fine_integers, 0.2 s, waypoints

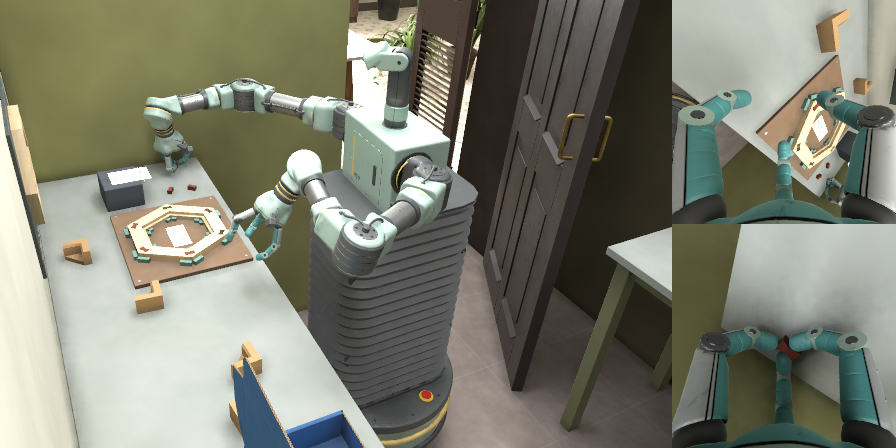R 500 -564 6, -20 -24 -95, 98 1 -21, 15, tips 0 -16 133, 14 7 132, -13 7 133. L 487 96 120, 57 -15 -81, 82 5 57, 83, tips 0 49 146, 43 -25 146, -43 -25 147. Base. Camera 900 1310 1013, -40 -73 -55, -89 45 5
49997,-56354,610,21421,22110,-4927,1504,0,-1638,13294,1361,745,13245,-1284,709,13282,48672,9597,11966,18055,18149,4174,8285,0,4923,14635,4291,-2452,14648,-4295,-2485,14659,0,0,0

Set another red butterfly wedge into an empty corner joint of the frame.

49976,-56406,518,21417,22104,-4966,709,0,-1238,13294,961,545,13245,-784,509,13282,48673,9568,11971,18053,18145,4178,8234,0,4963,14595,4297,-2464,14652,-4274,-2467,14656,-3,-2,-2
